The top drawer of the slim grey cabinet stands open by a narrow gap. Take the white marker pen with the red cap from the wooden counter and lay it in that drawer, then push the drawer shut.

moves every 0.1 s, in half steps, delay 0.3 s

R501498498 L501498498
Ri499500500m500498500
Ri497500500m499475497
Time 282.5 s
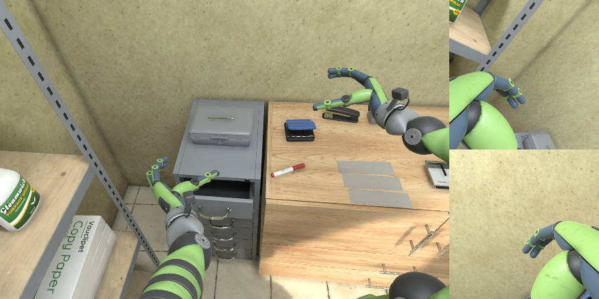C549 R558621401415524546546493588118t515472641i523610644m506610644e634586271 L470644358531531590595496469118t515527641i523390644m506390644e473580219

Ri495500500m498442479
Ri494500500m500433451
Ri495500500m502456450
Rm502484464
hold
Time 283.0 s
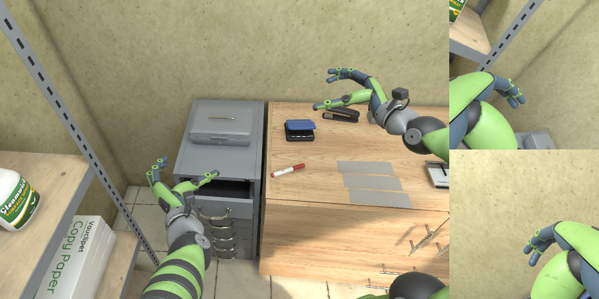C549 R558621401415524546546493588099t515472641i519610644m504563630e634586271 L470644358531531590595496469118t515527641i523390644m506390644e473580219

Rm500499493
Rt500501500i500499500 Lm500501500
R499510502501496498500t500506502i500494500 L501510498500502506500t500495502i500506500m500506500
R500528506499492496500t500511502i500488500 L501524498500506515500t500489502i500512500m500512500
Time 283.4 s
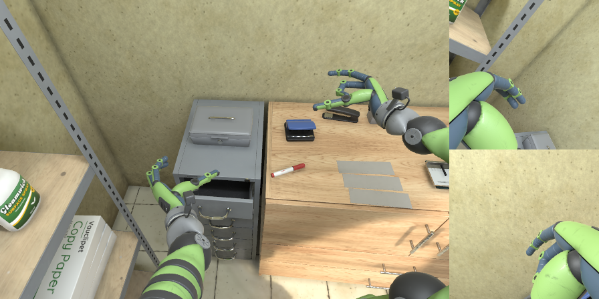C549 R558621401415524546546493588085t515472641i515610644m506534582e634586271 L470644358531531590595496469118t515527641i523390644m506390644e473580219

R502552513498484493500t500511504i500488500 L501546498501510525500t500489501i500512500m500512500
R502574521497478489500t500511501i500488500 L501564496502514536500t500492503i500512500m500512500
R504588524498474487500t500509499i500488500 L501576496502516542500t500489500i500512500m500512500
R501596527498472487500t500505498i500488500 L504580495504518545500t500486501i500512500m500512500
